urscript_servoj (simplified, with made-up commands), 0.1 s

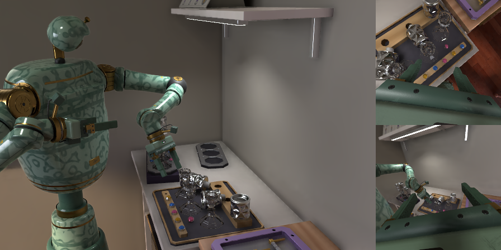R joints 9 55 16 124 -76 67 -66, 393 -239 459, 39 92 -8, 92 -38 12, 110. L joints 83 36 -105 124 67 -89 -66, 422 104 177, 48 -9 -87, -19 -98 0, 79. Torso joints 448. Base. Camera 1095 -1107 784, -42 86 -30, 90 43 -3
right: servoj([0.1522, 0.9622, 0.2856, 2.1696, -1.3181, 1.1770, -1.1516])
right: rq_move(0)
left: servoj([1.4426, 0.6336, -1.8275, 2.1699, 1.1757, -1.5484, -1.1566])
left: rq_move(72)
set_torso([0.448])
set_base([0.000, 0.000, 0.0000])

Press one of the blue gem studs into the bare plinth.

left: servoj([1.3778, 0.6748, -1.8506, 2.1563, 1.0057, -1.3989, -1.3336])
left: rq_move(125)
